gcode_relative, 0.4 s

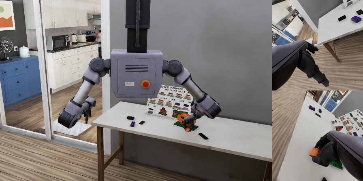R 354 -431 61, -1 -1 -100, 74 67 -1, 25, tips 15 26 124, 22 67 125, 5 67 125, -12 41 57, -27 38 53. L 330 349 148, 0 0 -100, -100 0 0, 96, tips 15 12 123, 26 -105 124, 5 -106 125, -16 -106 122, -40 -102 103. Base. Camera -1423 39 929, 95 -3 -30, -2 -100 2

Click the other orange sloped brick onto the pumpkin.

T1 G91 G1 X79.5 Y7.5 Z38.0 A-0.1 B0.2 C-28.6 S10.7
T1 M100 (ring) -0.1 0.8 -1.6
T1 M100 (little) -0.4 1.6 -1.5
